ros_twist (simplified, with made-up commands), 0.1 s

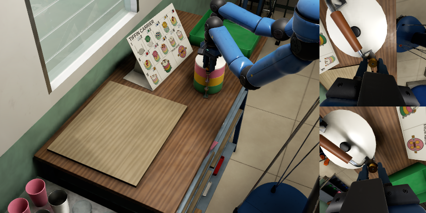R 662 -140 1039, 0 0 -100, 100 -9 0, 30. L 569 12 1037, 0 0 -100, -100 9 0, 30. Base. Camera -257 1217 2122, 50 -53 -68, -72 -69 0

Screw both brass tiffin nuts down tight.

right_twist: {linear: {x: 0.001, y: 0.001, z: -0.007}, angular: {x: 0.00, y: 0.00, z: 2.07}}
right_gripper: {position: 0.040}
left_twist: {linear: {x: 0.005, y: 0.002, z: 0.001}, angular: {x: 0.00, y: 0.01, z: 2.12}}
left_gripper: {position: 0.040}
cmd_vel: {linear: {x: 0.000, y: 0.000}, angular: {z: 0.00}}
